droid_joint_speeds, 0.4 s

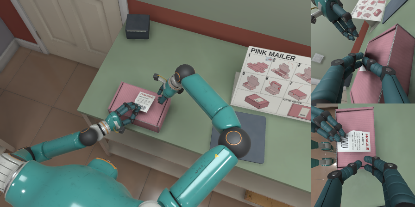R joints 108 57 -88 87 117 -64 48, 544 -87 159, 0 38 -93, 100 -2 -1, 4, tips 0 -11 145, 12 10 147, -12 10 146. L joints 27 30 -40 128 -15 -40 68, 472 1 115, 82 -55 -13, -34 -29 -89, 0, tips 0 5 145, 12 -6 146, -12 -9 146. Torso joints 448. Base. Camera 14 -275 1232, 41 17 -90, 34 -94 -2

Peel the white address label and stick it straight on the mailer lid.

[0.00, 0.00, 0.00, 0.00, 0.00, 0.00, 0.00, 0.97, 0.000, 0.000, 0.000, 0.000, 0.000, 0.000, 0.000, 0.000, 0.000, -0.14, -0.11, 0.08, -0.16, -0.45, 0.53, 0.01, 1.00, 0.000, 0.000, 0.000, 0.000, 0.000, 0.000, 0.000, 0.000, 0.000, 0.000, 0.000, 0.000, 0.000]
